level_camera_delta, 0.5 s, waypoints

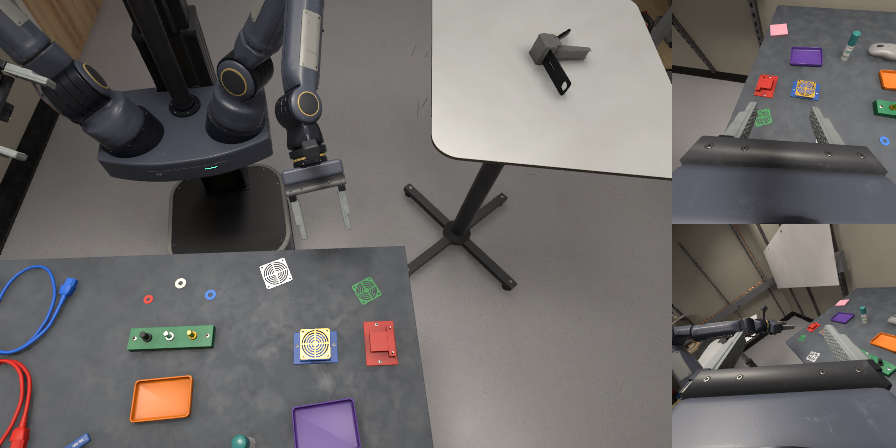R -472 454 455, 94 7 -32, -32 41 -85, 110. L -19 657 375, 22 60 -77, -98 11 -19, 73. Camera 847, 0 86 50, 100 0 0

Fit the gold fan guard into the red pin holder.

R501500499 L478630348508516513500
